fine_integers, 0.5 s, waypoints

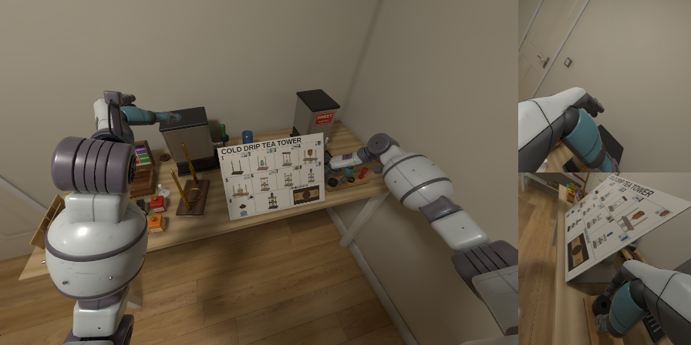R 718 -411 38, -1 0 -100, 48 88 0, 19, tips 21 32 153, 22 88 154, 9 54 87. L 641 219 470, 85 -40 -34, -46 -88 -11, 119, tips 21 13 152, 30 -130 154, 6 -130 154. Base. Camera 162 -8 718, 68 -7 -73, -10 -100 0
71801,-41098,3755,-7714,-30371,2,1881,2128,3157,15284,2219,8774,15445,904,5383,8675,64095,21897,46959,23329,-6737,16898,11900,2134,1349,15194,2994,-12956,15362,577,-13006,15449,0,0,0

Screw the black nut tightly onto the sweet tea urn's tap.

75087,-43395,11000,-7567,-30430,45,371,2263,4846,14883,2414,7024,15058,905,5379,7958,64060,21912,46967,23325,-6741,16898,11900,2133,1348,15194,2994,-12955,15362,577,-13006,15449,5,-14,2
